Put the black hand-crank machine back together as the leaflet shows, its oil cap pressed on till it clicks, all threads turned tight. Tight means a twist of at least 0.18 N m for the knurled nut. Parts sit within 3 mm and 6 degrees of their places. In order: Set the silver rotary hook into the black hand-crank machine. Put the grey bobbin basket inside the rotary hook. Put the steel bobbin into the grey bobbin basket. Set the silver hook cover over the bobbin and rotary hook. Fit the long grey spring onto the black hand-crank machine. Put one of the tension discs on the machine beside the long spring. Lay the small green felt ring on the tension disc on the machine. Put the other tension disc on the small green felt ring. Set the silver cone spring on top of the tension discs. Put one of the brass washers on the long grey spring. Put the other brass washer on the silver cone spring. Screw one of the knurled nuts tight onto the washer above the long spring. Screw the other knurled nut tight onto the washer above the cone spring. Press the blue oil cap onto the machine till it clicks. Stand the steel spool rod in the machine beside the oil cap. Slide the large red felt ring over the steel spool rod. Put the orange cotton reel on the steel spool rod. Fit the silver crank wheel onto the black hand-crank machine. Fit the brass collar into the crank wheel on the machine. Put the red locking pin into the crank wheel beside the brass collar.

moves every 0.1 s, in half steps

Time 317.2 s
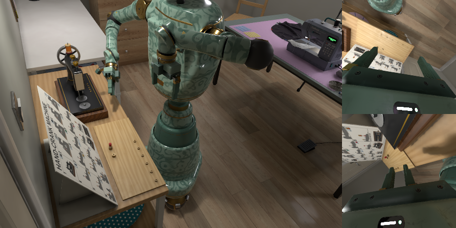C539 R435710538510561421517577562024e425649648 L502645458500600500564500423110e569590434

B502515501
B504529501
B506538501
B506538501
B505529502
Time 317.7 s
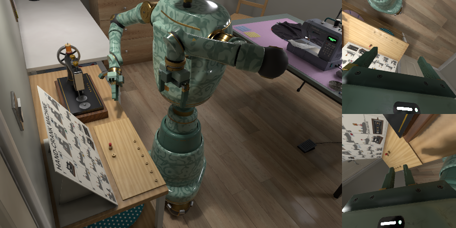C539 R443710524510561422517577562024e432649635 L510645445500600500564500423110e577590421

B502514501
hold
hold
hold
hold
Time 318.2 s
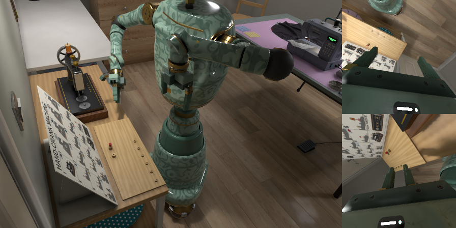C539 R444710522510561421517577562024e434649632 L511645443500600500564500423110e579590418

hold
hold
hold
hold
hold
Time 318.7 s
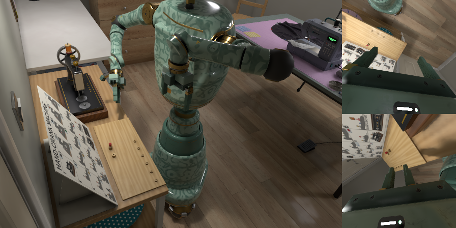C539 R445710522510561421517577562024e434649632 L512645442500600500564500423110e579590418

R497504492502502498500
R491510479506506497500
R485518460513512492500
R481526445520518489500
R483528437524522485500
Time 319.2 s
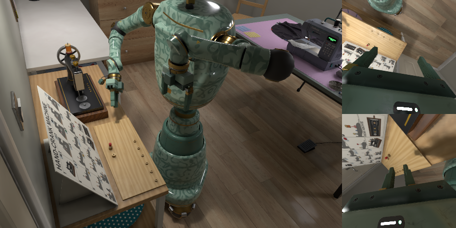C539 R442714514507568427526570567024e434658624 L512645442500600500564500423110e579590418

R485524433526524485500
R491518434526524485500
R497514437526522485500
R502510442526522485500
R502506444528524488500
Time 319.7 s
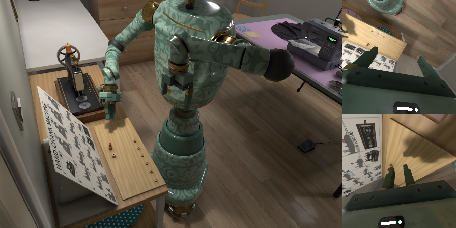C539 R440719498504581442547550573024e433671599 L512645442500600500564500423110e579590418

R503504446528526490500
R503502446528526490500
R503500448527526492500
R503496448527526494500
R505494452527526496500
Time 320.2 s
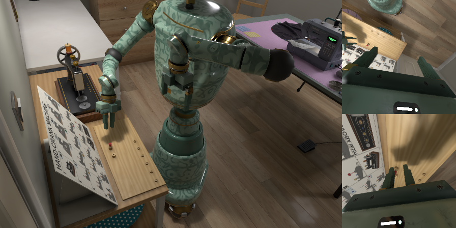C539 R440719482500594466569525568024e434673572 L512645442500600500564500423110e579590418

R507494452527526496500
R508492455527528496500
R510492457527526496500
R509492461527526494500
R509496465525524493500
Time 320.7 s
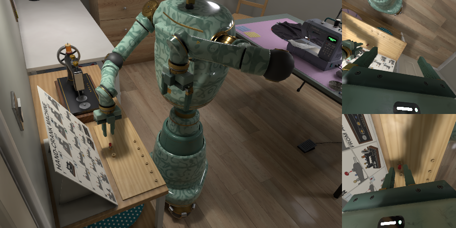C539 R442718470498600491585506553024e439666547 L512645442500600500564500423110e579590418

R506516475517516494500
R504536486508508497500
R501536496502504500500
R500526500
R500514502
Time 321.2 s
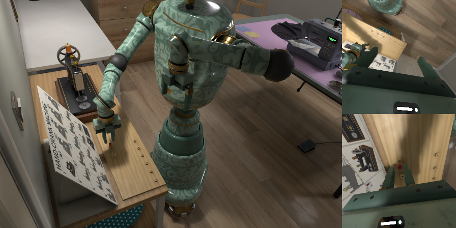C539 R443724466500600500589500545024e444664538 L512645442500600500564500423110e579590418

R500506500500500500500
R500502500
hold
hold
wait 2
R502506502
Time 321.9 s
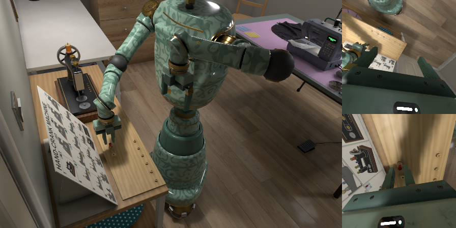C539 R443725466500600500589500545024e445664538 L512645442500600500564500423110e579590418

R504512503
R504514503
R502512500
R502508500
hold
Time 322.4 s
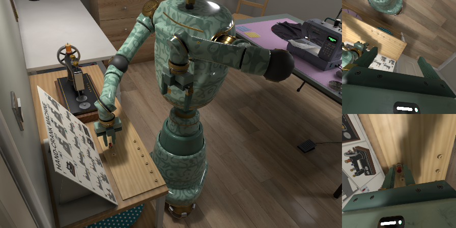C539 R443728466500600500589500545024e446665538 L512645442500600500564500423110e579590418

hold
R500500502500500500476
hold
hold
hold
